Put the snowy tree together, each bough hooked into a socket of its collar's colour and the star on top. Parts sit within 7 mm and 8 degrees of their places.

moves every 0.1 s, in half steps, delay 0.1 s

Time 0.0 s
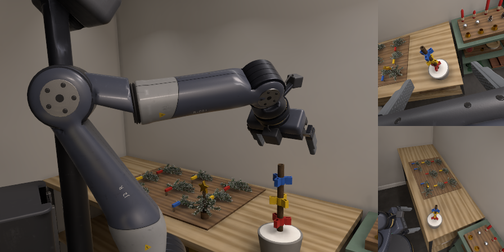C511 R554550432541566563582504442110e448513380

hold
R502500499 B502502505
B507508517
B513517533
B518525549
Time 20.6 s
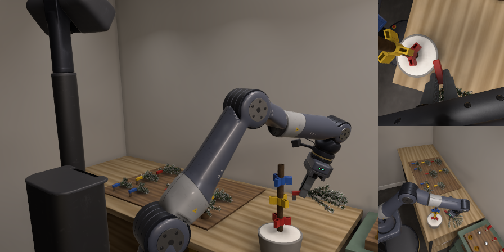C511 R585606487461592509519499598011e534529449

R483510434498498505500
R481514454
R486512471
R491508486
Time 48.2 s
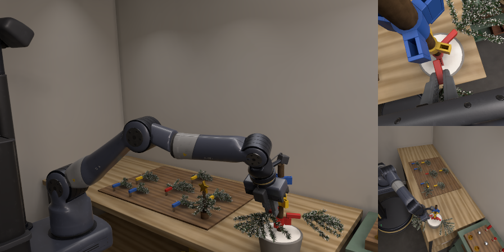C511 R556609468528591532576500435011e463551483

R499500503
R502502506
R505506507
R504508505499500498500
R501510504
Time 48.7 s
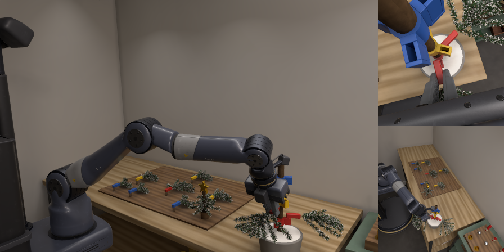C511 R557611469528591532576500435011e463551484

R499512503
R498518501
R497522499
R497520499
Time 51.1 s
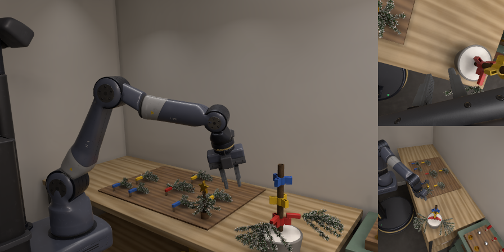C511 R527596496523597513597477500030e434518506

R439490579480450497500
R441496585480448497500
R446502587482448496500
R450508586484450497500
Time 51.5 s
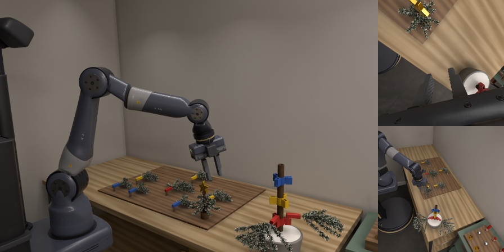C511 R515595514522597506589477539030e422512514

R450514588485448499500
R454520591485448501500
R458526591489446504500
R462530590489446506500
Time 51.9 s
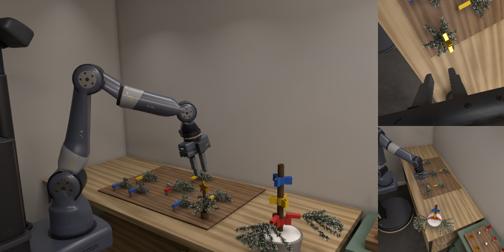C511 R506598531521598503570483569030e417510518

R464534591489448506500
R464536591490448508500
R466538590489448512500
R468540590488448515500
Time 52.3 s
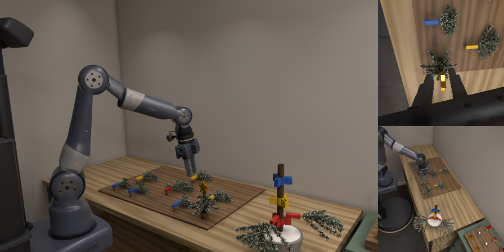C511 R498607553513599501533495594030e419511526

R469540585489450517500
R470538583489452517500
R470538583488450519500
R469538581486450522500
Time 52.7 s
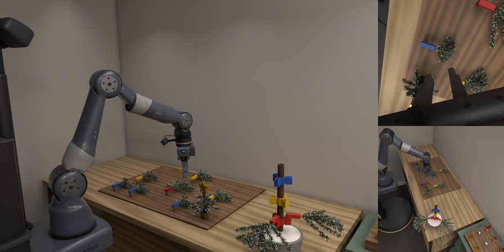C511 R492615570503600495501505600030e425515534

R470536578488452526500
R472532576488454526500
R470528572490454525500
R470526570490454527500
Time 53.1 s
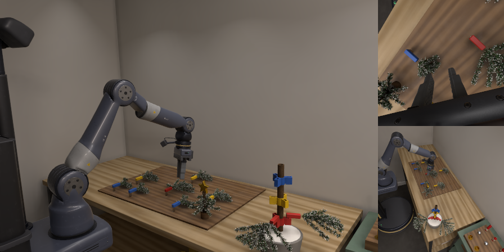C511 R485623589486597482459511591030e435527552

R472524565492456526500
R473522562494458525500
R472520559497462522500
R476516551498468520500
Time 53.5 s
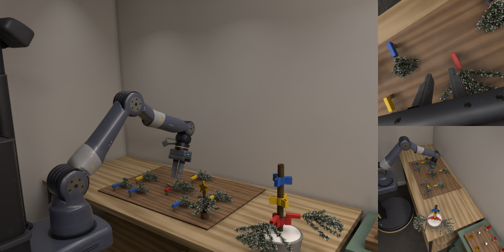C511 R479628603476593471431505572030e439539565

R480512539501478515500
R486510526501488508500
R491506512501494504500
hold
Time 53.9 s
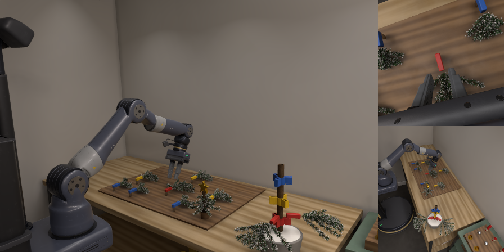C511 R475631610473591467423500564030e440544571

hold
hold
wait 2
R501498496
hold
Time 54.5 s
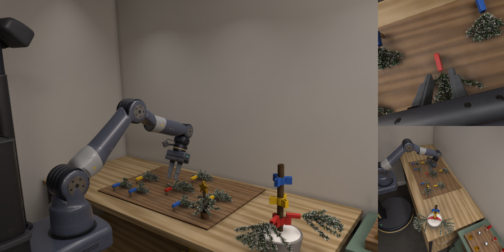C511 R475631610473591468423500564030e440544571

hold
hold
R498504494
R497512491
R494516489499500498500
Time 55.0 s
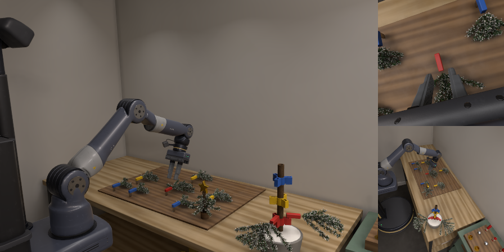C511 R475632609473591468423500564030e440544570

R492518488
R492518488501500497500
R494520489
R495520491
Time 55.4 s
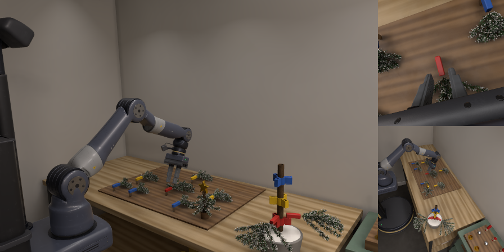C511 R474636607474591468423501564030e439543570

R495520491
R495518493
R495516493
R498514494
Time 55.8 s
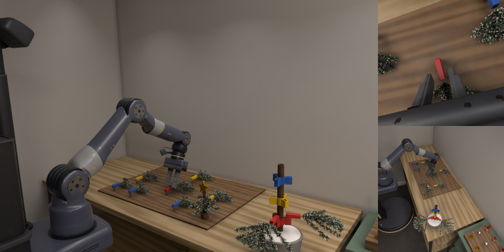C511 R473640606474591468423501564030e440544570

R498510494
R498508494
R497506497
hold
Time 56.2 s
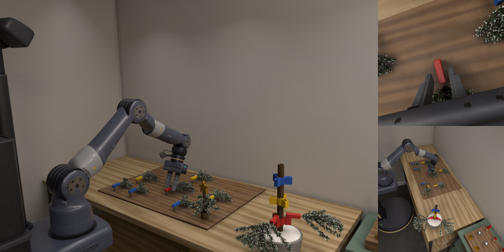C511 R473643605474591468423501564030e440545571

hold
R499498498500500500470
hold
hold
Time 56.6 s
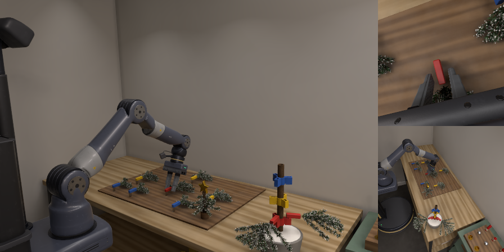C511 R473643605474591468423501564021e440545571

hold
hold
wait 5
R499494498
R499484498
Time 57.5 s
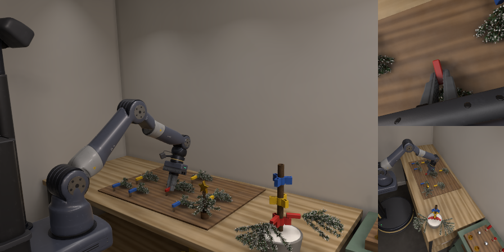C511 R473643605474591468423501564011e440545571

R502472495
R511464483500498500500
R523462469500496500500
R535456456502492499500
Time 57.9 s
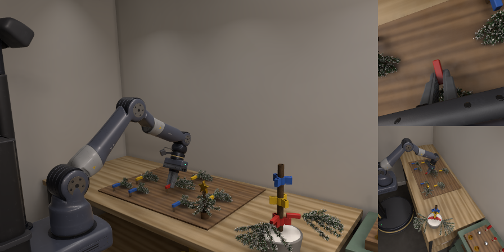C511 R474637603475591467422501563011e440541567

R542454451503488497500
R538460457505488496500
R528472467505490496500
R516484479
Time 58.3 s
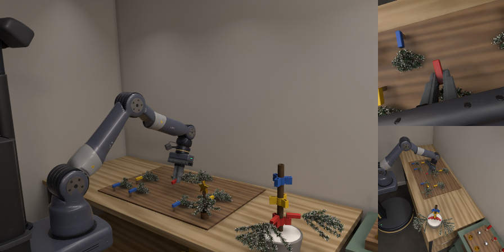C511 R482629594479593469418500557011e440535560

hold
hold
hold
hold
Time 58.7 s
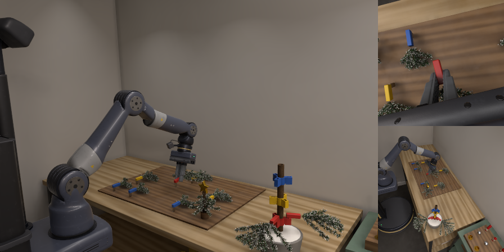C511 R484628592480593469417501556011e440535560

hold
R514482485499496498500
R528464467501490497500
R546450450506484494500
R556442442511478490500
R563440437516476484500
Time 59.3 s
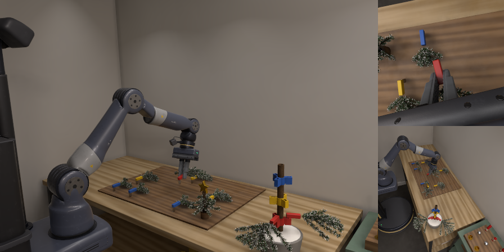C511 R491620585486594470412502548011e439529552

R565446437519476481500
R570450433518474479500
R570454428515474478500
R568460427514476478500
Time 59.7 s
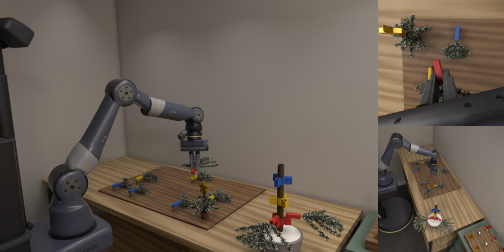C511 R506608571504598481405510531011e435521540

R569464425510478480500
R569472420503478484500
R571476418498478488500
R569482414492478494500
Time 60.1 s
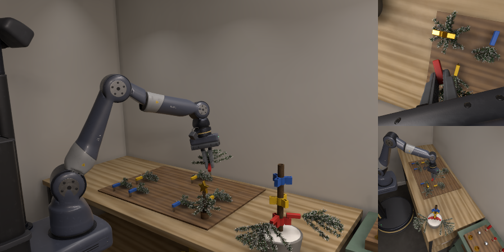C511 R521601554520597489404521515011e435519531

R564488412487480500500
R563496408482482504500
R560500405477482508500
R557502403474482511500
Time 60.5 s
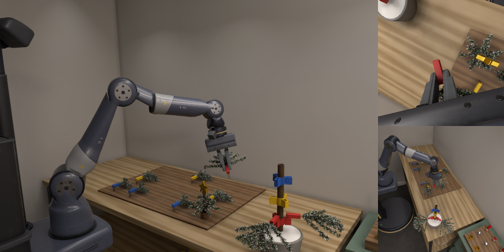C511 R536599534521596481402521498011e445525526

R556504406475482513500
R554510402476482515500
R551512404477480514500
R551516405481478511500
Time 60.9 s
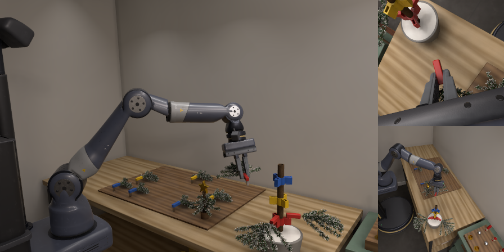C511 R548601513514593467402508482011e458536522

R549518411486480507500
R539522425492484503500
R529524439496488501500
R519522457
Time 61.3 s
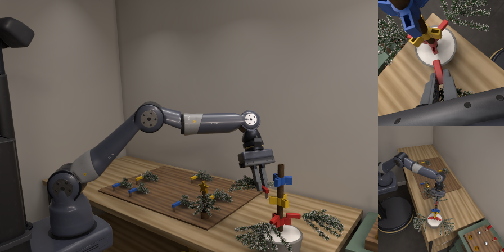C511 R557605497514591460405501469011e465544517

R510520475
R502510489
hold
R498498501
